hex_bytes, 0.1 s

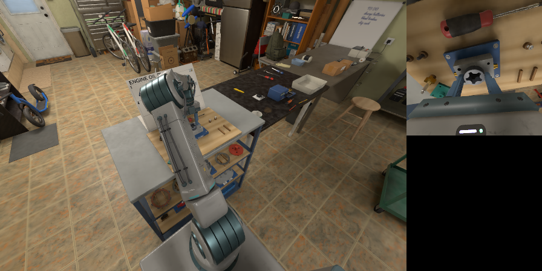R -62 566 658, 13 96 -23, 88 0 48, 49. Base. Camera 643, 0 70 71, 100 0 0

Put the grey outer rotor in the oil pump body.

80380180E800800800AE1800800800
